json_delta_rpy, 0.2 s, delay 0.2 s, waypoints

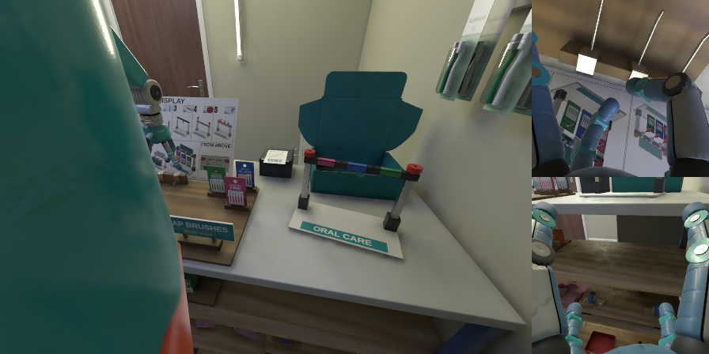R 301 -62 815, 48 88 5, 62 -30 -73, 126, tips 0 -73 123, 72 0 123, 0 72 123, -72 0 123. L 160 758 940, -1 2 -100, -94 -35 0, 13, tips 0 16 120, 91 0 113, 0 -11 118, -94 0 111. Base. Head 57 30. Camera 124 76 1226, 47 73 -50, 84 -54 0

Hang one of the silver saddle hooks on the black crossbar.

{"right": {"position": {"x": -0.3, "y": -0.1, "z": 0.1}, "rotation": {"roll": 0.3, "pitch": -0.2, "yaw": 0.4}, "index": {"index_x": -0.1, "index_y": 0.0, "index_z": 0.0}, "middle": {"middle_x": 0.0, "middle_y": -0.1, "middle_z": 0.0}}, "left": {"position": {"x": -15.6, "y": 17.8, "z": -11.3}, "rotation": {"roll": 0.3, "pitch": -0.9, "yaw": 11.6}, "grip": 0.28, "thumb": {"thumb_x": 0.0, "thumb_y": 8.7, "thumb_z": 3.9}, "index": {"index_x": 4.6, "index_y": 0.0, "index_z": -4.2}, "middle": {"middle_x": 0.0, "middle_y": -13.5, "middle_z": 5.2}, "ring": {"ring_x": -2.6, "ring_y": 0.0, "ring_z": -2.4}}, "head": {"pan": -0.1, "tilt": 0.0}}
